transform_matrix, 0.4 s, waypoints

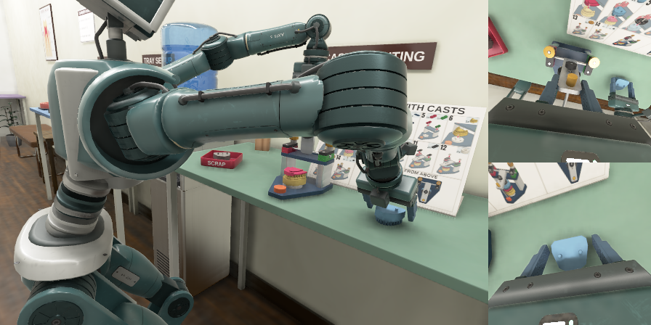R 590 -272 29, 60 23 -77, 35 -94 0, 82. L 534 -4 241, -1 0 -100, 41 -91 0, 40. Base. Camera -4 -703 313, 41 87 -28, 91 -42 4
right matrix: 0.718 0.353 0.601 0.590 0.271 -0.936 0.225 -0.272 0.641 0.001 -0.767 0.029; gripper: 0.082
left matrix: 0.911 0.413 -0.010 0.534 0.413 -0.911 -0.004 -0.004 -0.011 0.000 -1.000 0.241; gripper: 0.040
base: 0.000 0.000 0.000

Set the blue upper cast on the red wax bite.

right matrix: 0.717 0.353 0.601 0.590 0.272 -0.936 0.225 -0.272 0.642 0.002 -0.767 0.026; gripper: 0.058
left matrix: 0.911 0.413 -0.008 0.535 0.413 -0.911 -0.003 -0.004 -0.009 0.000 -1.000 0.240; gripper: 0.039
